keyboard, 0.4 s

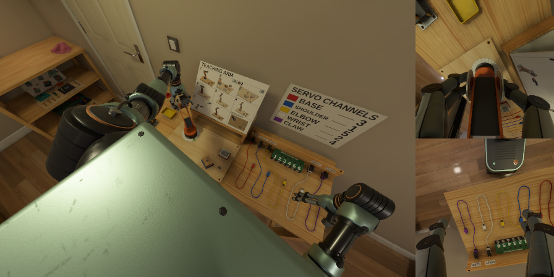R 429 659 59, 0 100 0, -75 0 66, 126, tips 0 -75 146, 12 74 147, -12 74 147. L -164 675 647, 8 99 -14, 91 -1 42, 47, tips 0 34 145, 12 -32 146, -12 -30 146. Base. Camera 879, 0 86 52, 100 0 0

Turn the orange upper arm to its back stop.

R> a1 w1 L> f1 w1 x17
